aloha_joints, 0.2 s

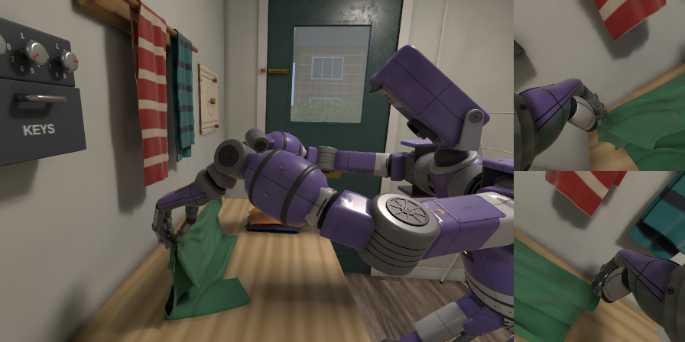R joints 119 29 -67 65 53 -67 34, 751 -177 180, 17 0 -99, 99 1 17, 0, tips 15 44 122, 24 54 125, 4 55 124, -12 50 122. L joints 119 28 -66 61 52 -67 31, 758 189 183, 17 0 -99, -99 0 -17, 0, tips 16 -43 123, 24 -55 125, 4 -54 125, -13 -50 122. Torso joints 338. Base. Camera 549 709 449, 7 -97 -21, -100 -7 2
[2.075, 0.494, -1.144, 1.069, 0.914, -1.173, 0.546, 0.00, 0.016, -0.043, 0.123, 0.024, -0.055, 0.125, 0.004, -0.054, 0.125, -0.013, -0.050, 0.122, 2.076, 0.508, -1.177, 1.131, 0.919, -1.177, 0.594, 0.00, 0.015, 0.044, 0.122, 0.024, 0.054, 0.125, 0.004, 0.055, 0.124, -0.012, 0.050, 0.122, 0.338, 0.000, 0.000, 0.000]

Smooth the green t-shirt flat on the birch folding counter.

[2.052, 0.512, -1.148, 1.107, 0.877, -1.139, 0.576, 0.00, 0.018, -0.067, 0.111, 0.020, -0.039, 0.118, 0.004, -0.047, 0.122, -0.013, -0.050, 0.122, 2.056, 0.526, -1.181, 1.170, 0.883, -1.149, 0.625, 0.00, 0.019, 0.067, 0.111, 0.020, 0.039, 0.118, 0.005, 0.048, 0.121, -0.012, 0.050, 0.122, 0.338, 0.000, 0.000, 0.000]
